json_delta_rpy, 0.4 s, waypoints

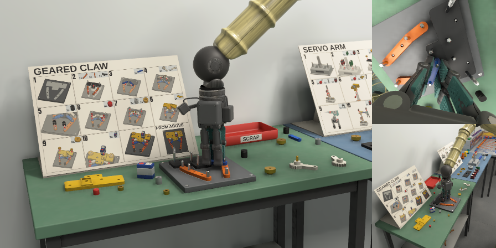R 784 -106 801, 0 0 -100, 33 -94 0, 14. Base. Camera 55 869 1188, 62 -74 -24, -77 -63 -4

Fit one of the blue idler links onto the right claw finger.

{"arm": {"rotation": {"roll": 0.0, "pitch": -0.2, "yaw": -0.1}, "grip": 0.26}}
